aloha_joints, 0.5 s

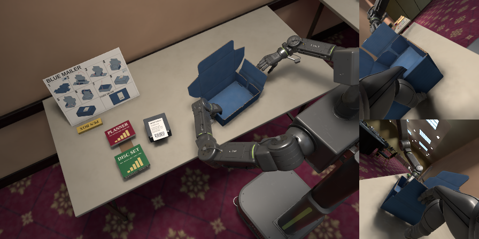R joints 44 48 -58 69 -47 62 86, 527 -206 881, 7 46 -88, 14 87 47, 65, tips 12 0 105, 18 78 106, 3 78 105, -10 79 103, -22 77 91. L joints 43 31 -60 69 84 -62 -70, 511 134 776, 1 6 -100, -1 100 6, 3, tips 13 -32 103, 18 -49 104, 3 -48 104, -10 -48 102, -22 -47 91. Torso joints 771. Base. Camera -73 635 2112, 45 -22 -87, -57 -82 -9
[0.743, 0.545, -1.045, 1.211, 1.473, -1.077, -1.216, 0.04, 0.013, -0.032, 0.103, 0.018, -0.049, 0.104, 0.003, -0.048, 0.104, -0.010, -0.048, 0.102, -0.022, -0.047, 0.091, 0.765, 0.840, -1.013, 1.201, -0.812, 1.075, 1.499, 0.81, 0.012, 0.000, 0.105, 0.018, 0.078, 0.106, 0.003, 0.078, 0.105, -0.010, 0.079, 0.103, -0.022, 0.077, 0.091, 0.771, 0.000, 0.000, 0.000]

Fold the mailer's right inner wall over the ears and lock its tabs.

[0.740, 0.544, -1.043, 1.206, 1.477, -1.075, -1.218, 0.00, 0.018, -0.062, 0.087, 0.017, -0.036, 0.099, 0.004, -0.039, 0.100, -0.010, -0.044, 0.100, -0.023, -0.047, 0.091, 0.924, 0.691, -1.123, 1.145, -0.945, 1.185, 1.566, 0.83, 0.013, 0.000, 0.105, 0.018, 0.079, 0.106, 0.003, 0.079, 0.105, -0.010, 0.079, 0.102, -0.023, 0.080, 0.090, 0.771, 0.000, 0.000, 0.000]
